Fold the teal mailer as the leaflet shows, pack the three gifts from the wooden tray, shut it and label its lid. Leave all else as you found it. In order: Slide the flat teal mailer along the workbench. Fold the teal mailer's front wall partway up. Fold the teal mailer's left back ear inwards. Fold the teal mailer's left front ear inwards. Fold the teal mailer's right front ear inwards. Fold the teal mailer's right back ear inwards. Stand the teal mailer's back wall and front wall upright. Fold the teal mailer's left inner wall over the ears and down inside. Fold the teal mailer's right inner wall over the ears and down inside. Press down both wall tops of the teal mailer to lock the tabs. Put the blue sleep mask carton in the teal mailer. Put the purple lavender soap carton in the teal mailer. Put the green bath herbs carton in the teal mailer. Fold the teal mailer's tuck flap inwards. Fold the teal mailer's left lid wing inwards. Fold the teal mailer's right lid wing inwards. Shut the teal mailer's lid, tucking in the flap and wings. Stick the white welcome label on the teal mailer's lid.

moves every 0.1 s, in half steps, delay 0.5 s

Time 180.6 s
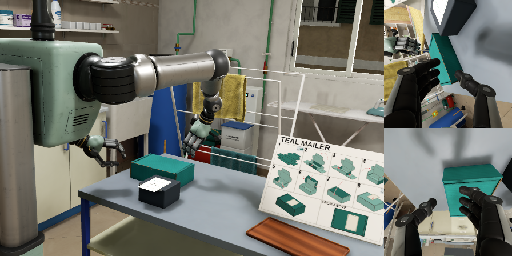C514 R508618642471592525448507415045t500468645i523530647m500530646r477531647e520521552 L437623605581550531450586492026t500520644i523477646m500477646r477477646e301586595

L561516434
L568518451500496498500
L560516466
L545512475
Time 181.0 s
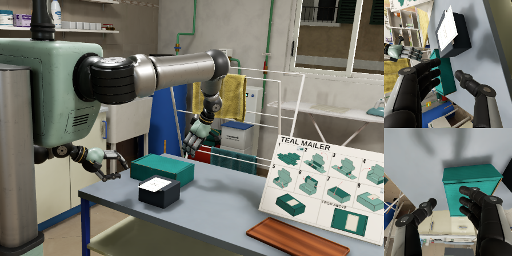C514 R508618642471592525448507415045t500468645i523530647m500530646r477531647e520521552 L444625579580544541460590481028t500523645i523478646m500478647r477477646e315608565

L526506485
hold
L498500498
hold
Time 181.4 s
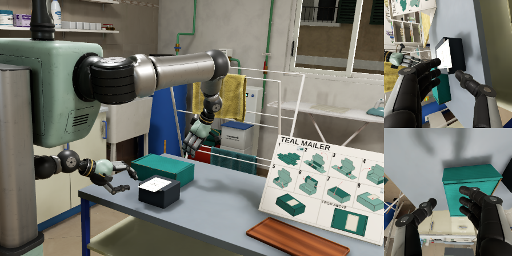C514 R508618642471592525448507415045t500468645i523530647m500530646r477531647e520521552 L457629567578542546464591479028t500523645i523478646m500478647r477477646e330615551

L498498500
hold
R496498498
R494496497 L496498498
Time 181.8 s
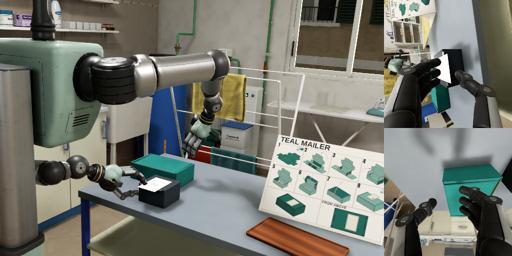C514 R508618642471592525448507415045t500468645i523530647m500530646r477531647e520521552 L462630564578542546464591479028t500523645i523478646m500478647r477477646e334616549

hold
hold
hold
L506504505500502500500
L513510511
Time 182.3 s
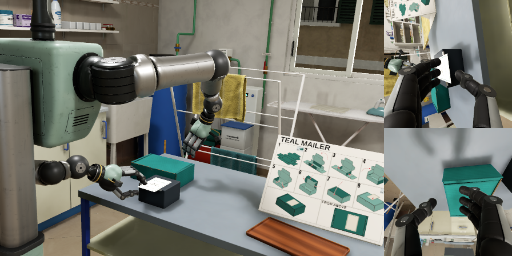C514 R508618642471592525448507415045t500468645i523530647m500530646r477531647e520521552 L462630564578542546464591479028t500523645i523478646m500478647r477477646e334615550

L518514518500502500500
L520512520500504500500e513502533
L516508522
L512506521
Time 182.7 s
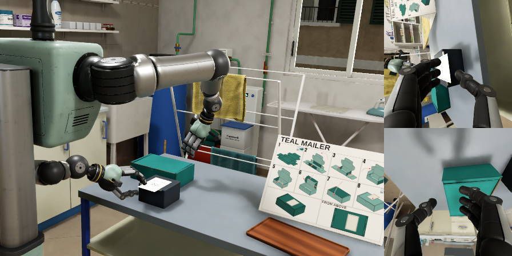C514 R508618642471592525448507415045t500468645i523530647m500530646r477531647e520521552 L463631564579542545464591479028t500523645i523478646m500478647r477477646e334616550

L508502515
L507500511
hold
hold
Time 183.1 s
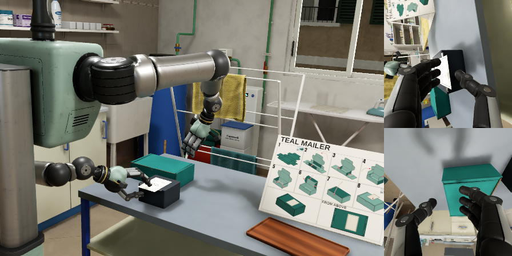C514 R508618642471592525448507415045t500468645i523530647m500530646r477531647e520521552 L467633569579542544463591480028t500523645i523478646m500478647r477477646e337616555

hold
hold
hold
hold
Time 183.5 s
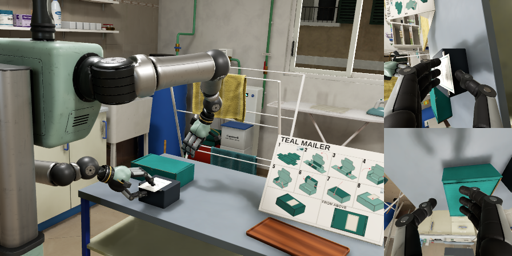C514 R508618642471592525448507415045t500468645i523530647m500530646r477531647e520521552 L469634571579543544463591479028t500523645i523478646m500478647r477477646e338616557

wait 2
Lt500484498m500511498
Lt500483497m500513496
Lt500482497m500513496
Lt500487496m500512496
Lm500510497
Lt500490496m500510497
Lt500486495m500511497
Lt500485494
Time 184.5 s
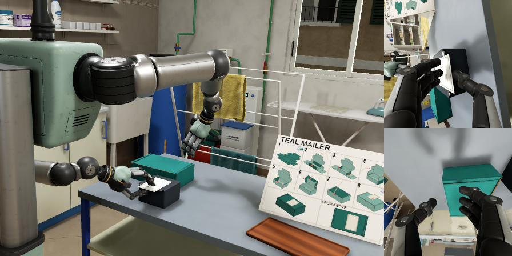C514 R508618642471592525448507415045t500468645i523530647m500530646r477531647e520521552 L469634571579543544463590479007t500512643i523478646m500487644r477477646e338616557

L498500498t500486495
Lt500488495m500513495
hold
Lm500514494
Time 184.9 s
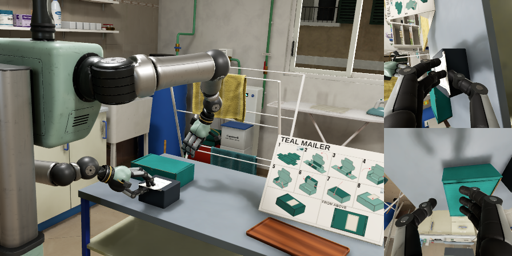C514 R508618642471592525448507415045t500468645i523530647m500530646r477531647e520521552 L469634571579542544463591479000t500506642i523478646m500490644r477477646e338616557

hold
Le511496533
Le522494561
Le527492569
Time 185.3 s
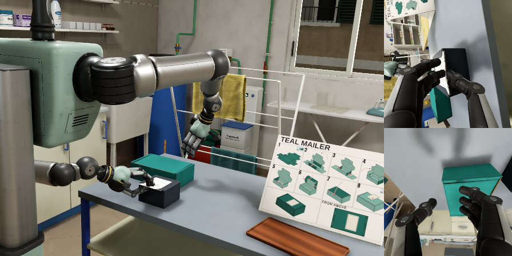C514 R508618642471592525448507415045t500468645i523530647m500530646r477531647e520521552 L468634571579542544463591479000t500502643i523478646m500489645r477477646e337616557

L500500500500500500500e529488567
Le533484566
Le535484564
Le540482562
L502498500e538480556
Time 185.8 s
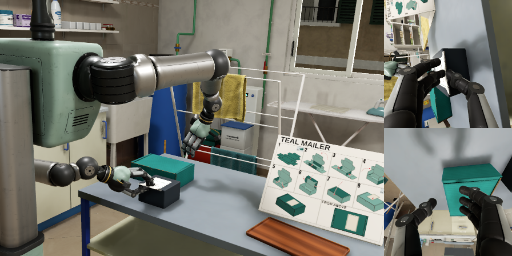C514 R508618642471592525448507415045t500468645i523530647m500530646r477531647e520521552 L468634571579542544463591480000t500502643i523478646m500489645r477477646e341615566

L502490502e526484535
L502482502e514492518
L502474502e508498505
L502466502e501502494
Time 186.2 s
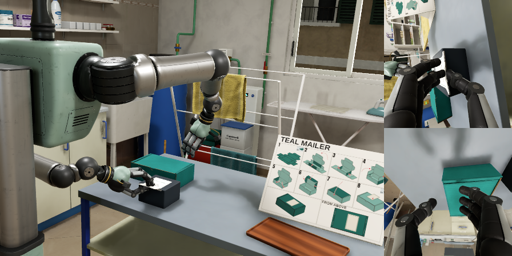C514 R508618642471592525448507415045t500468645i523530647m500530646r477531647e520521552 L468634571580542544463591480000t500502643i523478646m500489645r477477646e348611580

L500460500
L498454498
L496446498
L496440496
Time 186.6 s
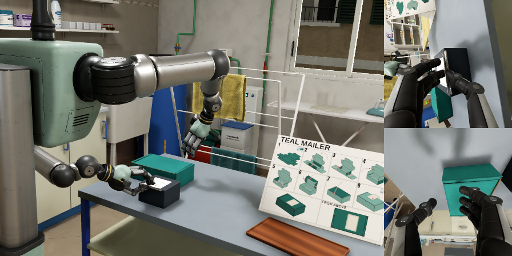C514 R508618642471592525448507415045t500468645i523530647m500530646r477531647e520521552 L469632572579542544463591480000t500502643i523478646m500489645r477477646e352610584

L496440500e523502492
L497446510e522498500
L498454536500496500500e517494514
L497466562498492502500e505490525
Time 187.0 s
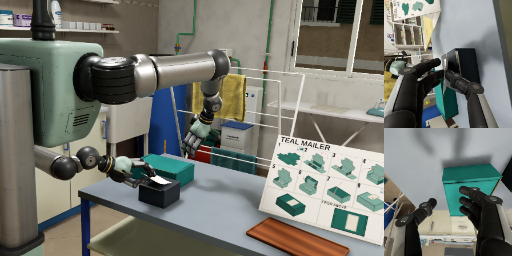C514 R508618642471592525448507415045t500468645i523530647m500530646r477531647e520521552 L469623572579542544463591480000t500502643i523478646m500489645r477477646e353611582

L497478586498490502500e476496516
L497486604500488500500e453502503
L496492612500488500500e454492521
L500492611500490502500e461478546
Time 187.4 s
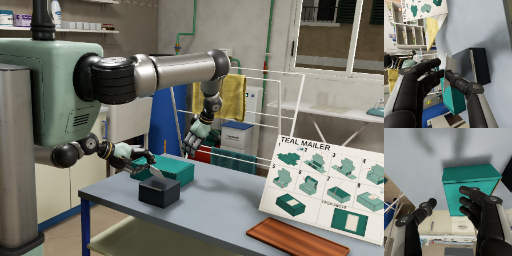C514 R508618641471592525448507415045t500468645i523530647m500530646r477531647e520521552 L469610573579542544463591480000t500502643i523478646m500489645r477477646e357611581

L509494610500492500500e467476545
L517496608500494500500e473486525
L527498605
L534500600
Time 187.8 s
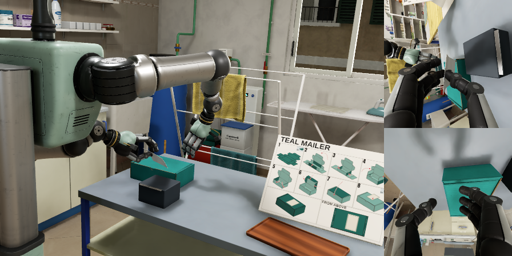C514 R508618642471592525448507415045t500468645i523530647m500530646r477531647e520521552 L469606594575544550464590476000t500502643i523478646m500489645r477477646e350610584

L535508592500500498500
L532516580
L517528544
L500540504
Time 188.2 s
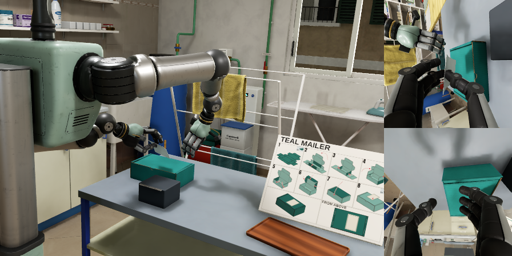C514 R508618642471592525448507415045t500468645i523530647m500530646r477531647e520521552 L472606619571545554463589473000t500502643i523478646m500489645r477477646e346606591

L488548479
L483546470
L483548468
L485550472
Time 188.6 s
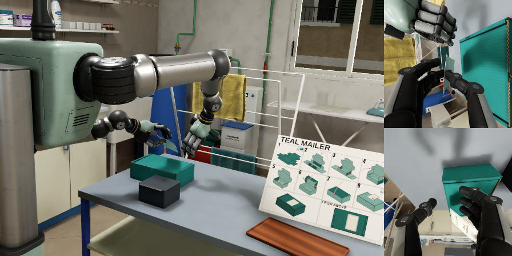C514 R508618642471592525448507415045t500468645i523530647m500530646r477531647e520521552 L479608638571545554464589472000t500502643i523478646m500489645r477477646e351607590

L486544478
L490530485
L495514491
hold
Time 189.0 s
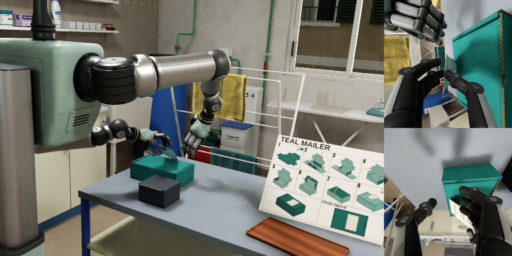C514 R508618642471592525448507415045t500468645i523530647m500530646r477531647e520521552 L477619634571545554464589473000t500502643i523478646m500489645r477477646e346609586

hold
hold
hold
hold
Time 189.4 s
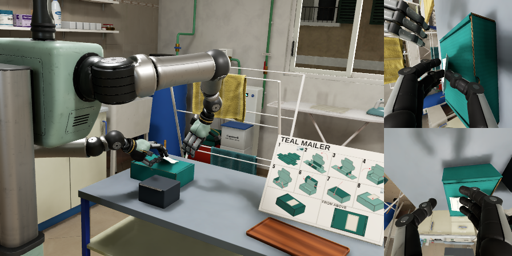C514 R508618642471592525448507415045t500468645i523530647m500530646r477531647e520521552 L475627631571545554464589473000t500502643i523478646m500489645r477477646e344610583

L498496498
hold
hold
hold
R483500512498500498500 L505498494
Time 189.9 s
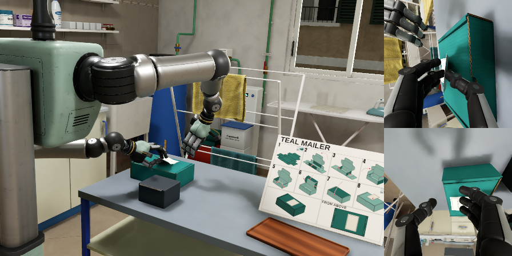C514 R508618642471592525448507415045t500468645i523530647m500530646r477531647e520521552 L475628631571545554464589473000t500502643i523478646m500489645r477477646e344610583

R463504530497498494500 L509498491
R443510548495498491500 L509498491e514498505
R434514557495498489500 L505500492
R436516554495498489500
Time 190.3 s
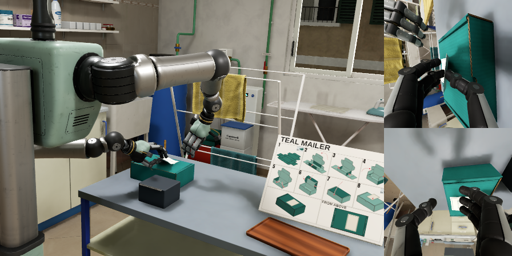C514 R508618642471592525448507415045t500468645i523530647m500530646r477531647e520521552 L475627630571545554464589473000t500502643i523478646m500489645r477477646e344610583

R447518543497500492500
R472518521499500494500
R491516505
R500508496 L502498496
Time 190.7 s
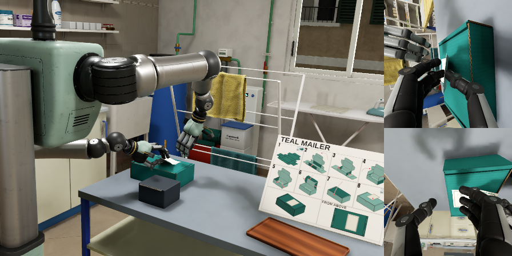C514 R498621651476595521449506414045t500468645i523530647m500530646r477531647e509523563 L477627629571545554464589473000t500502643i523478646m500489645r477477646e346610584

R500502496
hold
hold
R498506498 L496498502500504500500
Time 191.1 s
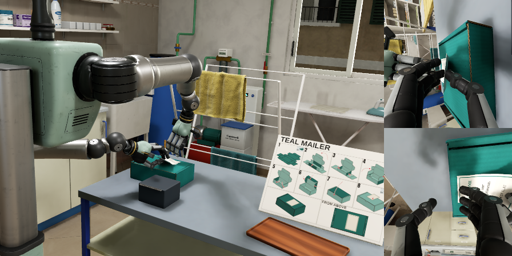C514 R490625657480596519450507414045t500468645i523530647m500530646r477531647e498527571 L477627629571545554464589473000t500502643i523478646m500489645r477477646e346610584

R498514498 L494498503500506500500
R498516496 L494498503500504500500
R498514496
R498510496
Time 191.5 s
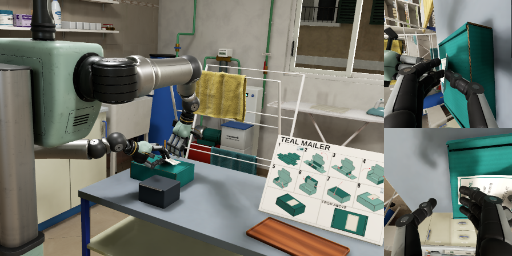C514 R491625657480596519450507414045t500468645i523530647m500530646r477531647e498527571 L477627629571545554464589473000t500502643i523478646m500489645r477477646e346610584

R498506498
R500504498
hold
hold
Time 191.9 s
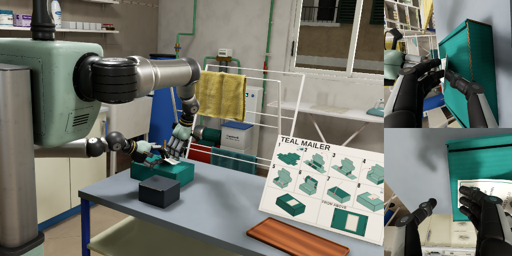C514 R491629657480596519450507414045t500468645i523530647m500530646r477531647e498530571 L476627630573545551463589474000t500502643i523478646m500489645r477477646e344609584

L500496498t500495497m500507497
Ri500500501 L500494498t500501500m500499500
L498492498t500502500i500499500r500499500
L498490498t500502500m500498500
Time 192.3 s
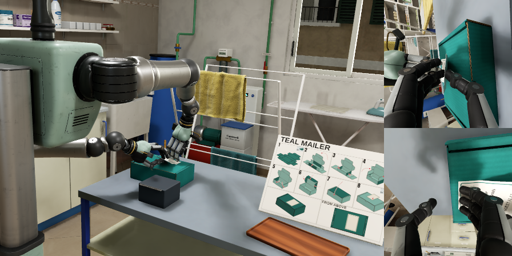C514 R490629657480596519450507414045t500468645i523530646m500530646r477531647e497531571 L477627629573545551463589474000t500502643i523478646m500489645r477477646e344609584

Li500498500r500498500
Lt500501499i500498500m500498500r500498500
Lt500504499i500495500m500495500r500495500
Lt500514500i500491500m500491501r500492500
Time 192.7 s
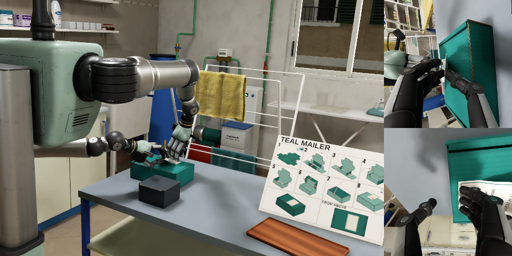C514 R490629657480596519450506414045t500468645i523530646m500530646r477531647e497531571 L477627630573545551463589474000t500503643i523477646m500488645r477477646e345609585

Lt500524500i500489500m500488501r500489500
Lt500528500i500489500m500488501r500489500
Lt500526499i500494500m500492501r500493500
Lt500519498i500498500m500496500r500498500
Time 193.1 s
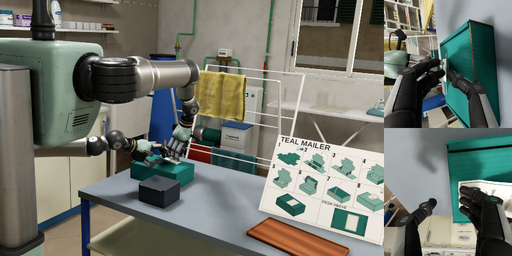C514 R490629657480596519450506414045t500468645i523531646m500530646r477531647e497531571 L477626630573545551463589474003t500507643i523475646m500486645r477475647e345609585

L494500495500502500500t500512499i500501500m500499500r500501500
L485500486500504502500i500502500r500502500
R498504496i500500501 L474498479500508502500t500506501i500503500r500503500
L467494474500512502500t500504501i500503500r500503500
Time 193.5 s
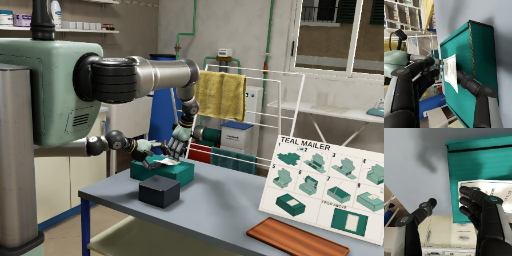C514 R490629657480596519450506414045t500468645i523530646m500530646r477531647e497531571 L477626630573545552463589474041t500531644i523464646m500473646r477464647e345609585

R500500498 L454486479500518500500t500500501i500503500r500503500
R500488496502500496500i500496501 L430474495500530498500t500498501i500503500r500503500
R493480489501502488500i500496500 L414464515500542500500t500493501i500503500r500503500
R475484469499502470500i500498499 L410462537499550506500t500491501i500503500r500504500e406410589
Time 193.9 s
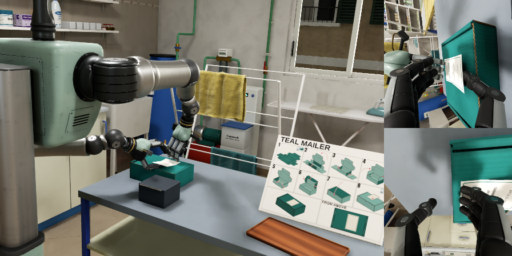C514 R490629657479596519450506414045t500468645i523534647m500530646r477531647e497530571 L475625628575545549463589475049t500539643i523465647m500472646r477465647e342609585

R463496452498502458500i500500499e494468501 L418464554499554514500i500503500
R470506457500502464500 L428468573498558520500t500495500i500503500r500503500
R483516470501502476500 L437468582498558522500t500497500
R495520485499500488500 L450470571496548518500
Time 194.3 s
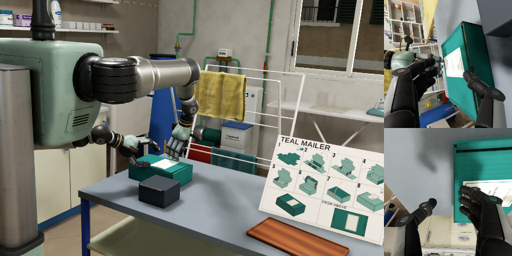C514 R490627656483597519450508414045t500468645i523530648m500530646r477531647e498528571 L461620627583545533458589484048t500538644i523468647m500472646r477468647e323602591

R499516492 L467478547497534512500
R499496490 L484486522499518506500
R496480483 L495492506
R483478466 L500498496500500502500
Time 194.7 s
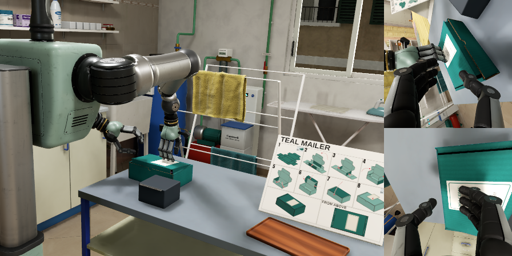C514 R484629648509598519452521415045t500468645i523530646m500530646r477530646e497523571 L445614641583555499445583504041t500531645i523471647m500472646r477471647e316581611

R475488449
R479504456
R487516470 L502498498
R494520485
